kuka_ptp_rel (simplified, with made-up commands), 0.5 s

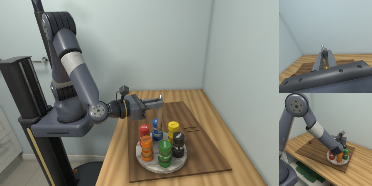R joints 45 39 98 103 74 41, 555 -200 265, 91 41 -6, 42 -91 0, 17. Torso joints 571. Base. Camera 548 -725 556, -11 90 -43, 99 9 -6

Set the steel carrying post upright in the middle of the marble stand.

PTP_REL {A1 0.59, A2 10.61, A3 -0.82, A4 2.67, A5 5.12, A6 -10.38}
GRIP(7.4)
